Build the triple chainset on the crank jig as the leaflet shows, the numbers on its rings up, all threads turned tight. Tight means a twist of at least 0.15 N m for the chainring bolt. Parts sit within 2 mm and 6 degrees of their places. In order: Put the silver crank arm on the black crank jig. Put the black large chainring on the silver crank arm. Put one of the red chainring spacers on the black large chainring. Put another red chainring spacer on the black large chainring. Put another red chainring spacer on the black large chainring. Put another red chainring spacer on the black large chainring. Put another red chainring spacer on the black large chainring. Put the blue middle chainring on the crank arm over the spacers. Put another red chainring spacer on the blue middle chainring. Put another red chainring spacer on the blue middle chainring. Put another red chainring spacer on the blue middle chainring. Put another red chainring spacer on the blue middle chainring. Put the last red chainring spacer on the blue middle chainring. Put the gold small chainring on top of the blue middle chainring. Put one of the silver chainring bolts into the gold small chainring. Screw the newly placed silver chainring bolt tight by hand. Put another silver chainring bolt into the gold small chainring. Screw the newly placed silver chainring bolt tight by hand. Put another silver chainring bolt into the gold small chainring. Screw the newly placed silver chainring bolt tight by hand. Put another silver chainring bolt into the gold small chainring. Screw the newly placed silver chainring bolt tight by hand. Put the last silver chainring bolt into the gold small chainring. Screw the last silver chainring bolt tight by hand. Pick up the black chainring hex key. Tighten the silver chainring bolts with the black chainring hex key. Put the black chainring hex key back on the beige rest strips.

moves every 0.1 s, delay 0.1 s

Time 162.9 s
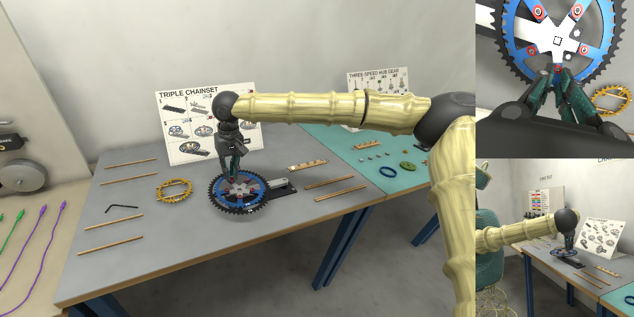C536 R492614385500600500406500466014e606547347

R500503500501500500510
R500501500501500500507
hold
hold
hold
hold
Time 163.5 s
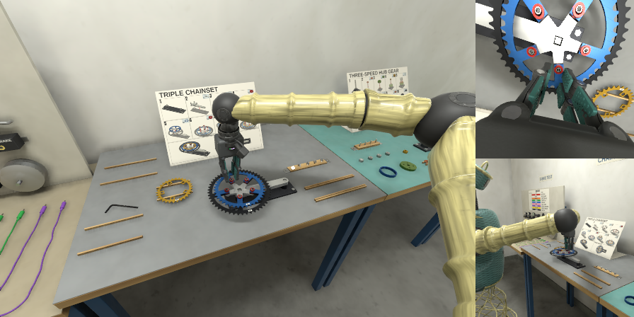C536 R492614385500600500406500466021e606547346

R498491500500499500500
R494483499500496500500e495494500
R483485498500486500500e486498505
R471494497500475499500e475503511
R461499497500468499500e467505514
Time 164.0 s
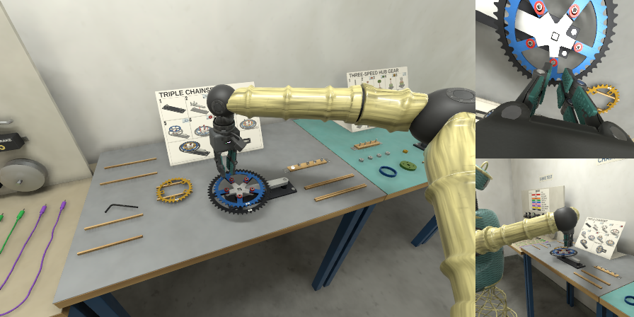C536 R487609385500600500412500452021e603545347

R457500496500464500500e463506514
R456500496500462500500e461505513
R456500496500462500500e461506512
R456500496500462500500e460508511
R456501496500462500500e460510510
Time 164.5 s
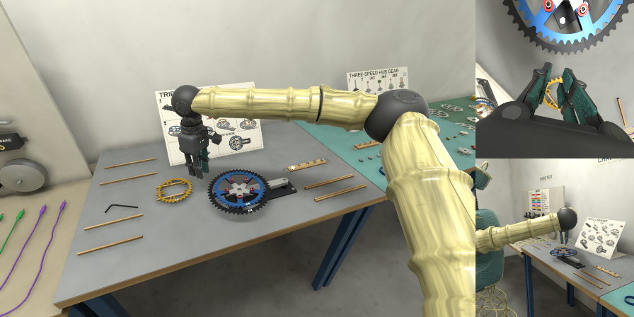C536 R464609383500600500463500407021e583548354

R456500497500462500500e460508508
R457501496500462500500e460506506
R462508496500466500500e464510505
R469516497500473500500e471513504
R482525499501484500500e482517504
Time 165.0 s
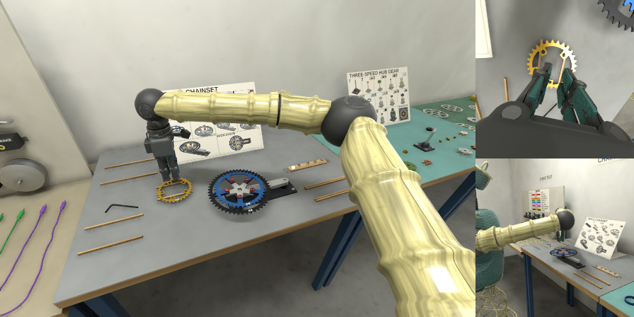C536 R441611381501600500529499404021e562553358

R494530500501494501500e497516503
R500525500e502512502
R501515500e502508501
R500507499e500505501
hold
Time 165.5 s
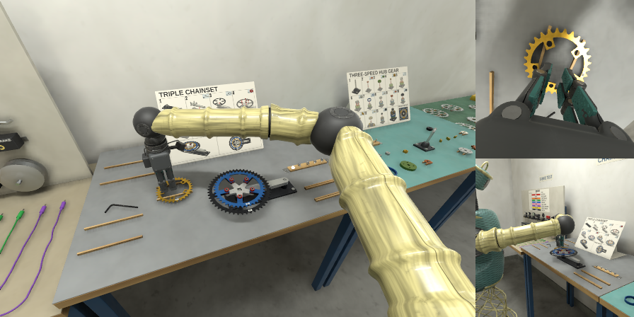C536 R438623380500600500538500408021e557560360

hold
hold
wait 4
R499503500500500500497
R498506501500500500497
R498507501500500500497
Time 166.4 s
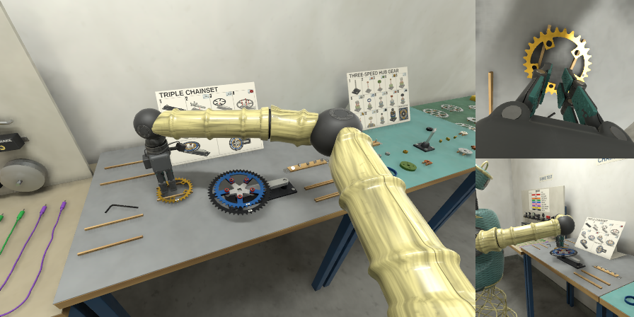C536 R438624381500600500538500408021e557561360

R499506500
R500505500
R501504500
R500503500
R500503500
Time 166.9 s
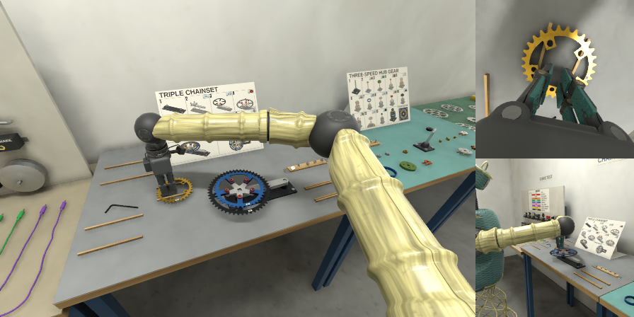C536 R438627381500600500538500408018e557562360

hold
hold
R500500499500500500482
hold
hold
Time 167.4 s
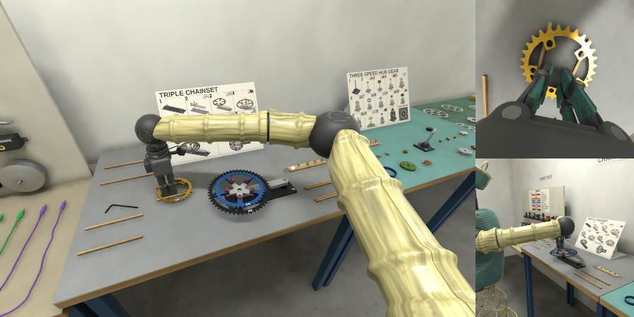C536 R438628381500600500538500408016e557562360

hold
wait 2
R500491500e500500500
R501480500e501493499
R506467499e507482497
R514460497e514479496
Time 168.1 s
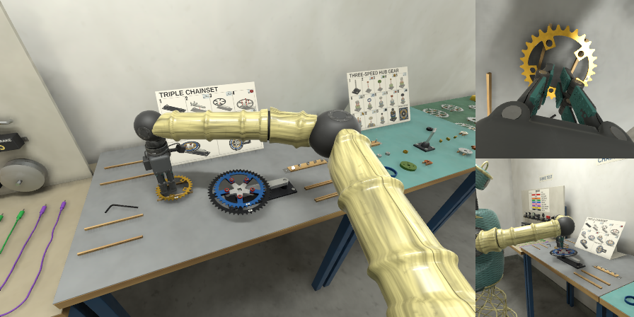C536 R438624381500600500538500408015e557561360

R530464494e530482495
R546475492499501500500e545488494
R558486490e555494492
R563496489499501499500e560498489
R564500488e561501486
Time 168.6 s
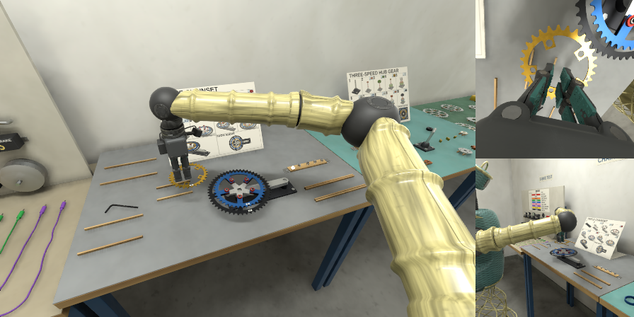C536 R453608378499600501538501407015e576553357

R563501488499501499500e560502483
R560501489e556503481
R553501491499501500500e551503480
R538505494e535504485
R523509496500501499500e521505491
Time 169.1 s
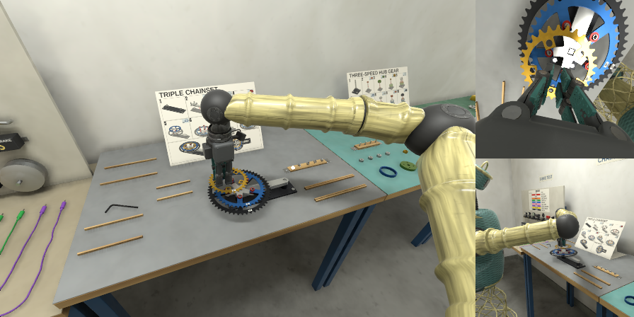C536 R489608372499600501536501407015e608554347

R510511498
R503508499
R500504500
hold
hold
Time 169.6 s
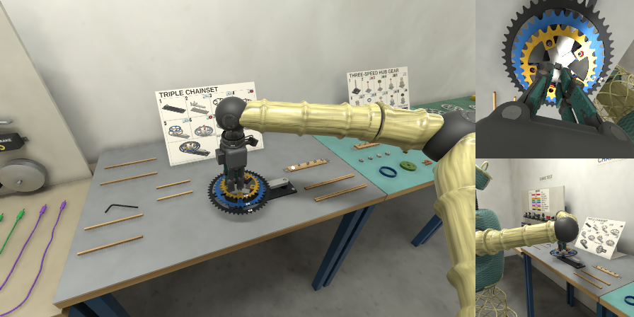C536 R496612371500600500535500406015e613556345

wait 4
R500501500
R500502500
R499502499
R499502499
hold
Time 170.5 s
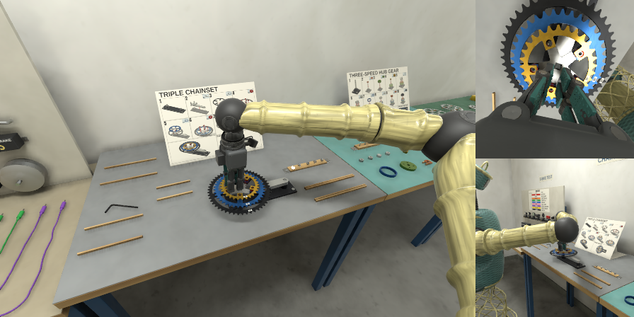C536 R495613371500600501535500406015e613556345

R500501500
R500502500
R500502500
hold
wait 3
R500501500500500500510
